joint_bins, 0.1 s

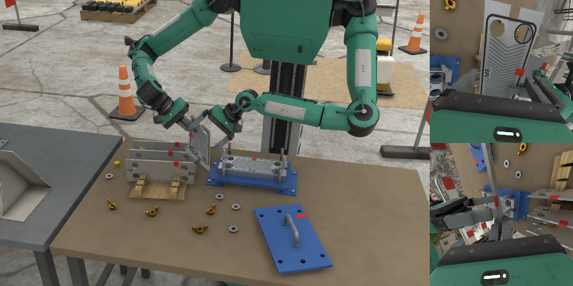R joints 17 53 -32 109 97 -81 11, 431 -237 1089, -23 66 -71, 24 -67 -70, 5. L joints 50 13 -87 105 34 -51 114, 450 -188 1079, 24 -66 -71, 24 -67 71, 110. Torso joints 909. Base. Camera 1679 280 1879, -80 -28 -53, -34 94 1

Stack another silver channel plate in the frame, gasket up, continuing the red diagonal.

128 128 128 128 128 128 128 0 128 127 127 127 127 129 129 255 128 128 128 128
